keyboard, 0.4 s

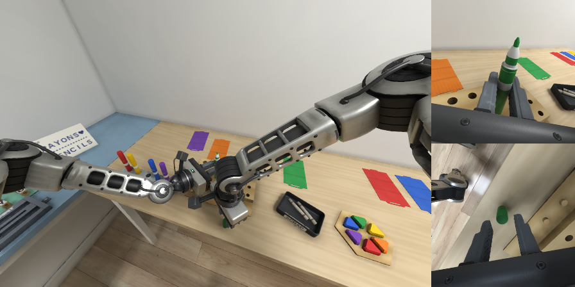R 31 453 190, 0 100 0, -48 0 88, 32. L 11 386 341, 78 15 60, 61 0 -79, 17. Base. Head 5 40. Camera 514, 0 64 76, 100 0 0

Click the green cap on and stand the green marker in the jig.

R> a1 f31 s1 L> x17
